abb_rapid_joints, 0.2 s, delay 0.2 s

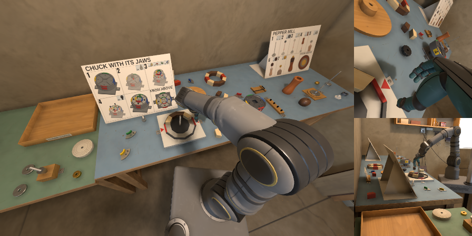R joints -43 1 -13 121 -42 66 101, 393 71 926, -9 -7 -99, 61 -80 0, 46, tips 12 10 105, 18 68 105, 3 69 106. Torso joints 467. Base. Camera 12 165 1430, 59 5 -81, 8 -100 0
MoveAbsJ [-42.7,0.7,-12.7,121.1,-41.6,66.0,100.7], vmax, fine, tool0;
g_MoveTo 45.6;
Set_thumb [12.4,9.9,104.6];
Set_index [17.8,67.6,105.1];
Set_middle [3.1,68.6,105.8];
Set_torso [466.7];
Set_base [0.0,0.0,0.0];

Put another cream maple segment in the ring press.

MoveAbsJ [-37.4,-7.2,-16.2,131.6,-42.2,68.7,118.3], vmax, fine, tool0;
g_MoveTo 45.8;
Set_thumb [12.8,9.4,104.6];
Set_index [17.8,67.7,105.0];
Set_middle [3.1,68.6,105.7];
